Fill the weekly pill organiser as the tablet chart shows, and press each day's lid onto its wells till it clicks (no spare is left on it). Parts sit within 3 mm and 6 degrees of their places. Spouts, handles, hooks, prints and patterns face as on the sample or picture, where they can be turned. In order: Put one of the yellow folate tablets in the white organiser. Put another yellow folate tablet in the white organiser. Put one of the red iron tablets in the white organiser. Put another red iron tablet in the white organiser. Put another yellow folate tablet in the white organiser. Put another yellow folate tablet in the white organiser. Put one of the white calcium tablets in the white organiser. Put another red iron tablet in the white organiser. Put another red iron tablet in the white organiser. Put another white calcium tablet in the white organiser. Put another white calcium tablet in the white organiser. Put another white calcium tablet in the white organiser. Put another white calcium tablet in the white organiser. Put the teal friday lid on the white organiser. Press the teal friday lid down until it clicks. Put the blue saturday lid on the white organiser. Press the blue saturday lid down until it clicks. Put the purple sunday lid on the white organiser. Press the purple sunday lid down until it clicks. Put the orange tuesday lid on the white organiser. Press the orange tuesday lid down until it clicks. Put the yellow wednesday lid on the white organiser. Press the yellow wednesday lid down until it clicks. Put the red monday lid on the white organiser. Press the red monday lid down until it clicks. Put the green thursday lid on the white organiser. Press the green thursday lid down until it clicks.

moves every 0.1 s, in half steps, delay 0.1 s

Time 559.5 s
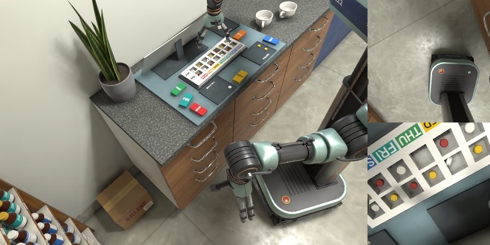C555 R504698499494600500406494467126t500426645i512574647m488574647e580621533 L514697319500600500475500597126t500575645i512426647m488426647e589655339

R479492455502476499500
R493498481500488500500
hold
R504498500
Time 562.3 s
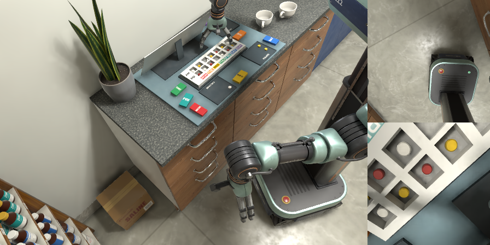C555 R510713515494600500400494495126t500425646i512574647m488574647e584622534 L514697320500600500475500597126t500575645i512426647m488426647e589655339

R505522502
R504516500
R508508498
R514502497
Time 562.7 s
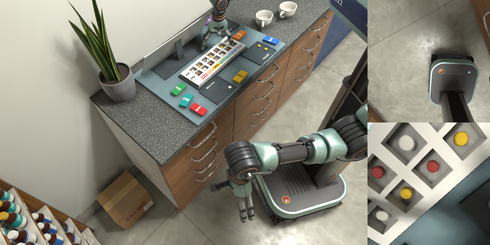C555 R511717516494600500400494495126t500424645i512574647m488574647e585625532 L514697319500600500475500597126t500575645i512426647m488426647e589655339

R513500498
R506494499
R502476499
R499454494499498503500
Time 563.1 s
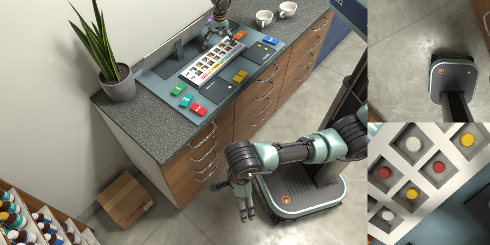C555 R512716516494600500400494495126t500424645i512574647m488574647e586623533 L514697319500600500475500597126t500575645i512426647m488426647e589655339

R490430476501488502500
R480416452502476499500
R465424426502460499500
R454440409503450501500
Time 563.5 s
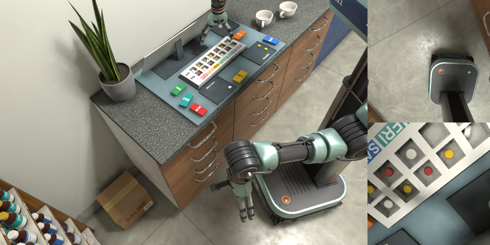C555 R509702510494600500402494483126t500425645i512574647m488574647e580611538 L514697320500600500475500597126t500575645i512426647m488426647e589655339

R456468414503454501500
R465484431503464501500
R481496458502478499500
R494498483
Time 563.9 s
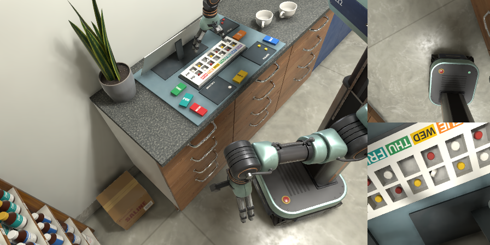C555 R500696494494600500411494455126t500425645i512574647m488574647e578632526 L514697319500600500475500597126t500575645i512426647m488426647e589655339

hold
hold
hold
hold
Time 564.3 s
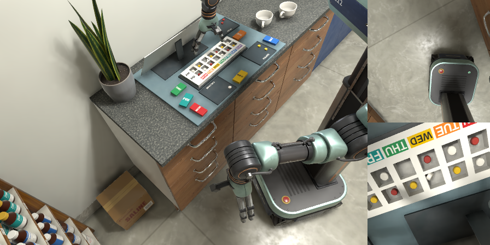C555 R500696493494600500412495454126t500425645i512574647m488574647e577635523 L514697319500600500475500597126t500575645i512426647m488426647e589655339

R506504508500506500500
R510514520498516501500
R519536546498536501500
R526556565496552502500
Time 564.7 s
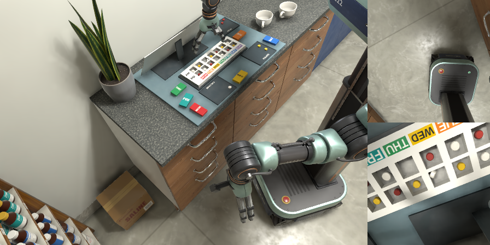C555 R501699496494600500408494460126t500425645i512574647m488574647e578633525 L514697319500600500475500597126t500575645i512426647m488426647e589655339

R528572569496552502500
R523574553496542502500
R513560529498524501500
R505538509500510500500
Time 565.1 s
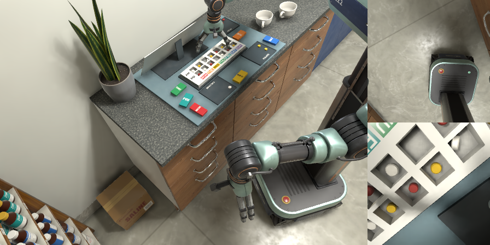C555 R506714509493600500400493493126t500425645i512574647m488574647e583630528 L514697320500600500475500597126t500575645i512426647m488426647e589655339

R502516499
hold
R501502497
R498502496
